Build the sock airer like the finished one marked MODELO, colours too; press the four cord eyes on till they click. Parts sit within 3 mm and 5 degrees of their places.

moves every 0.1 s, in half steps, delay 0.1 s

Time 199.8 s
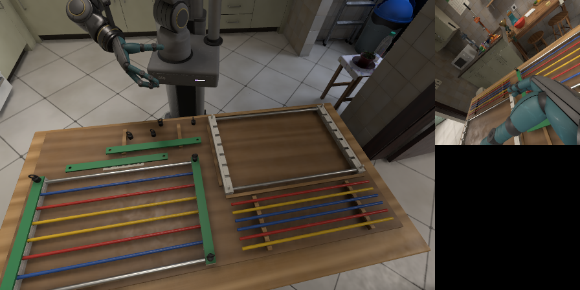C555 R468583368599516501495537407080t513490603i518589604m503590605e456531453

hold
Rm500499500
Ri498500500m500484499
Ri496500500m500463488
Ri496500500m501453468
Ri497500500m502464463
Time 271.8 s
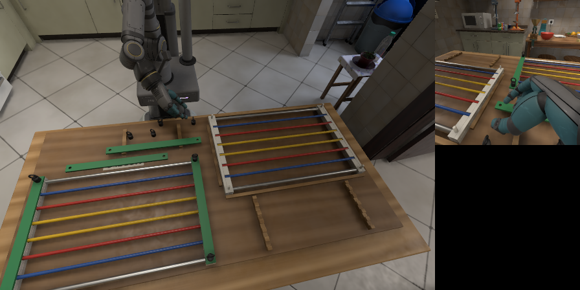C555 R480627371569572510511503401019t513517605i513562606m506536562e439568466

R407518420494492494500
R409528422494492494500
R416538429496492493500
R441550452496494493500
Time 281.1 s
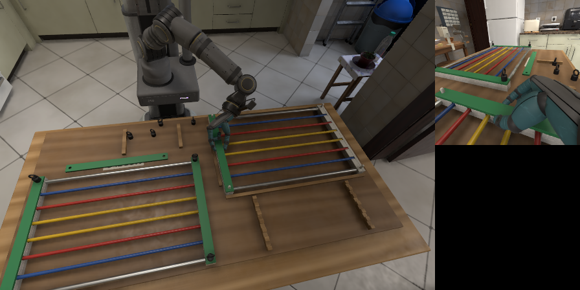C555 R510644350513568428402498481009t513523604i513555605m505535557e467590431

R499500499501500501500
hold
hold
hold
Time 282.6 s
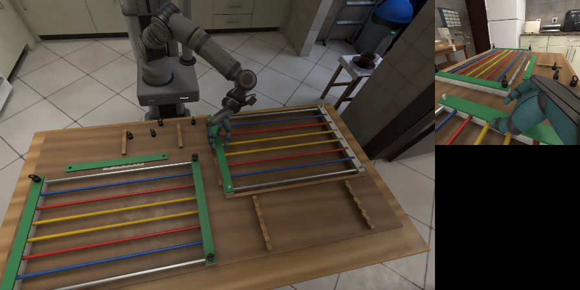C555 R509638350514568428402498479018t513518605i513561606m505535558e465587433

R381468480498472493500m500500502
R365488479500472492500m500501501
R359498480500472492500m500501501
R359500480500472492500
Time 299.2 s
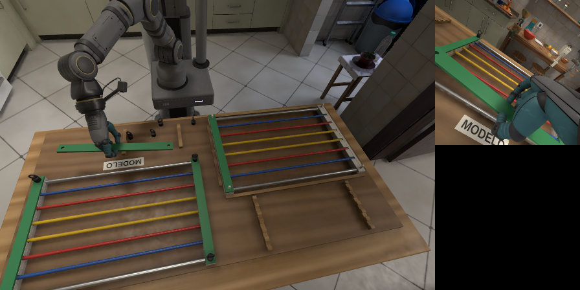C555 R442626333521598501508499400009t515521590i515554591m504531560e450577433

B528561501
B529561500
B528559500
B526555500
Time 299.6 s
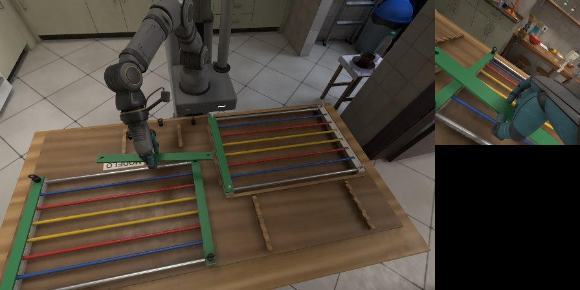C555 R470626326521598501508499400009t515521590i515554591m504531560e477577426

B523549500
B520542500
B516534500
B512525500
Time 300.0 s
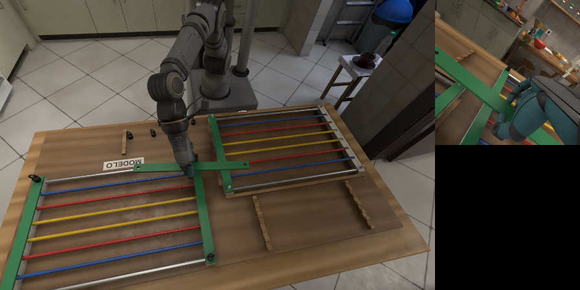C555 R493626320520598501508499400009t515521590i515554591m504531560e500577420

B507514500
hold
hold
hold
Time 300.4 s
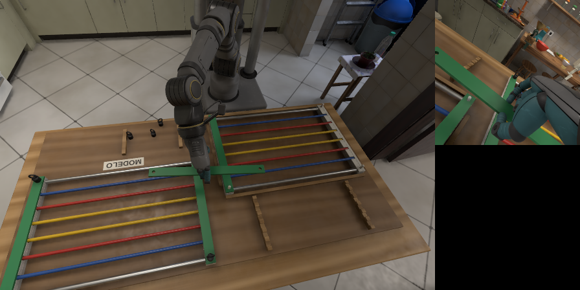C555 R501626318520598501508499400009t515521590i515554591m504531560e508577418

hold
R511500505
R524500512
R544500520500494500500
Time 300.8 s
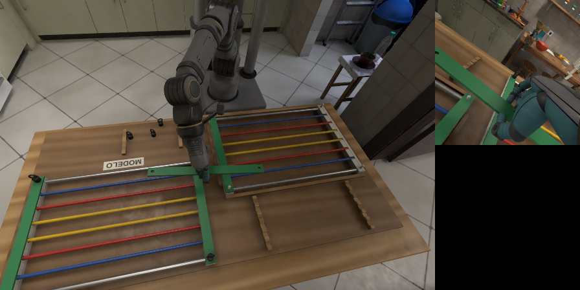C555 R500626318521598501508499400009t515521590i515554591m504531560e508576419

R560502527500488500500
R579502533500476500500
R593504541500466500500
R600504545501458499500
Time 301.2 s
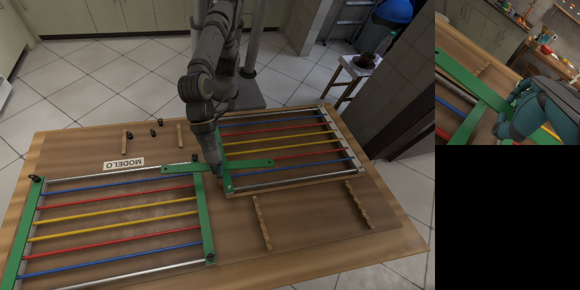C555 R510627322520598502514499401009t515521590i515554591m504531560e510574423

R603504545503456500500
R603504545500456500500
R603504545500456500500
R604504547500456500500
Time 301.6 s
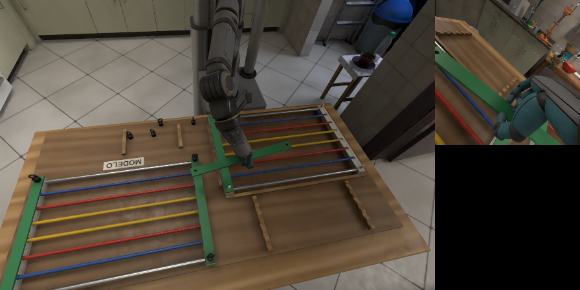C555 R528628330519598507539499408009t515521590i515554591m504531560e513572427

R606502545501456499500
R604504547501456499500
R603502545501456499500
R603504545500456500500
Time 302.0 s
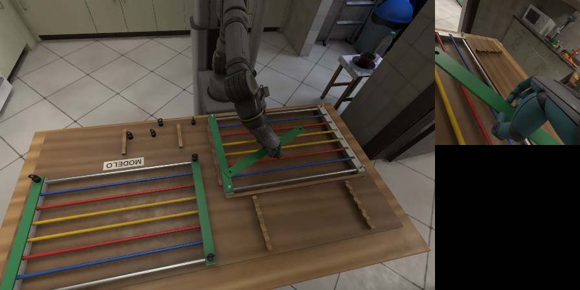C555 R546628338517598512562499421009t515521590i515554591m504531560e515571429

R603504545500456500500
R604504547500456500500
R604502547500456500500
R604502547500456500500
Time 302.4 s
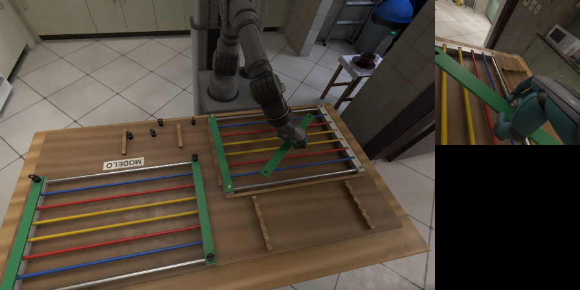C555 R564629346512598516580499440009t515521590i515554591m504531560e518572428

R603504545500456500500
R603504545501456499500
R603504545501456499500
R604504547500456500500
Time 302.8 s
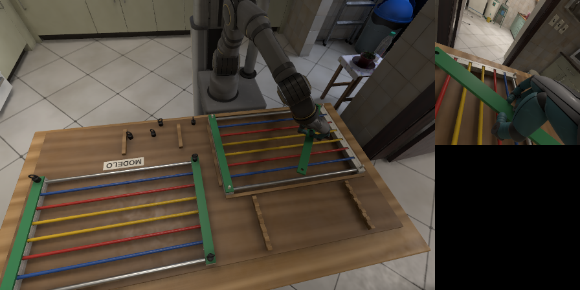C555 R582630354508598518593500464009t515521590i515554591m504531560e521574423

R604502547500456500500
R604504547500458500500
R603506545500458500500
R599518544501458499500
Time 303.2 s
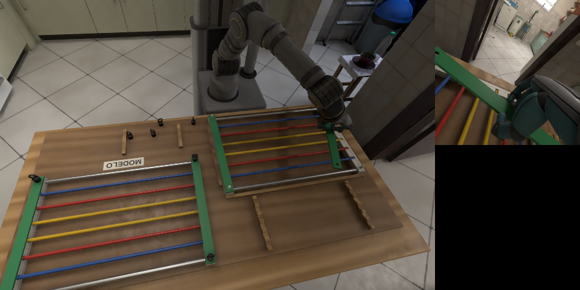C555 R601631363502598520599500489009t515521590i515554591m504531560e528578416

R587532539501460499500
R560546527501468499500
R532548516500478500500
R510534507499488499500
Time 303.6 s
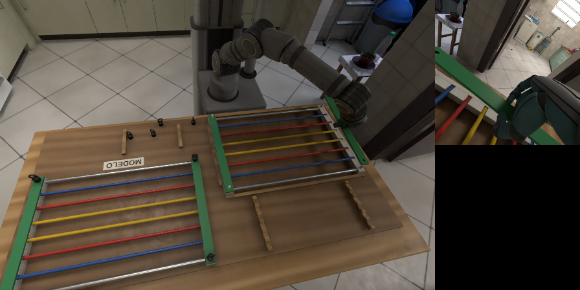C555 R616635369497598521599500513009t515521590i515554591m504531560e537586409

R501516501
R499504499
hold
hold
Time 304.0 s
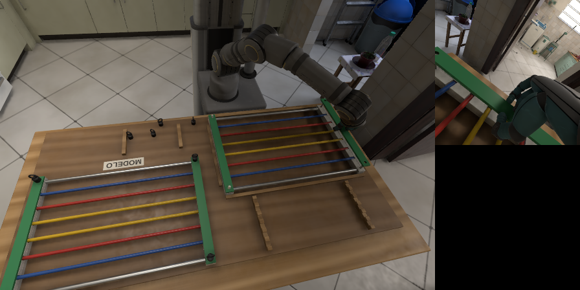C555 R618640370497598520598500518009t515521590i515554591m504531560e538588408

hold
hold
R497498500
R494498500
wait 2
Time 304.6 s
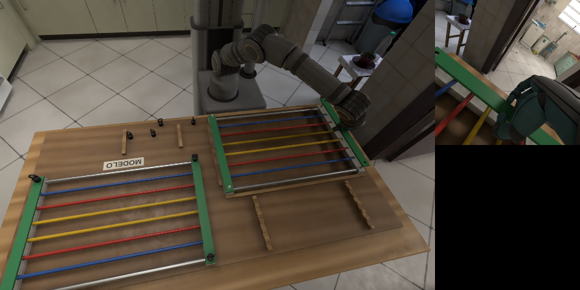C555 R617640370497598520598500518009t515521590i515554591m504531560e538588408

hold
R501500499500498500500
R503502497501496499500
R504506496
R503506497501496499500
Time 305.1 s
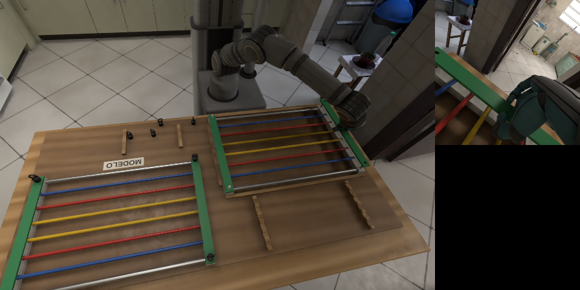C555 R617640370497598520598499520009t515521590i515554591m504531560e538588407

R501508499
R500510500
R500514500
R500516500
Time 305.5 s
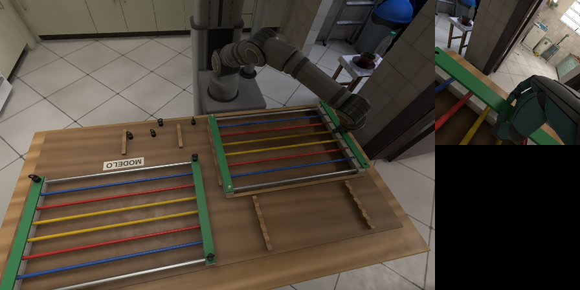C555 R618642370497598520598499521009t515521590i515554591m504531560e539590406

R499520499
R499522499
R499516499
hold
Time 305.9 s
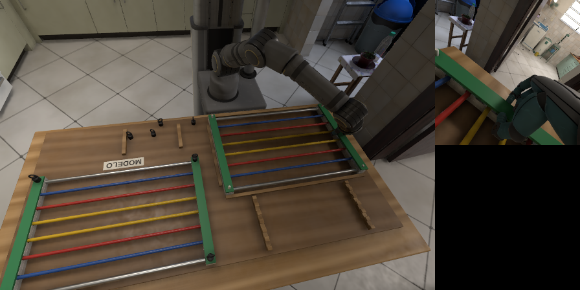C555 R618646370497598520598499521009t515521590i515554591m504531560e539591406

hold
hold
R499502501t500501499i500498499
Rt500500501i500499500
Rt500499500i500501500
